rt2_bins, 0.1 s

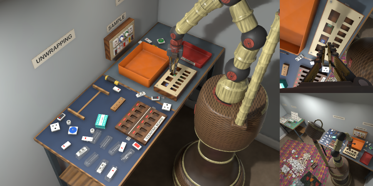R 379 -157 145, 1 1 -100, -99 -11 -1, 8. Base. Camera 248 1228 1474, 16 -64 -75, -97 -24 0

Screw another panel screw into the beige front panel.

0 111 114 128 128 128 135 255 128 128 128
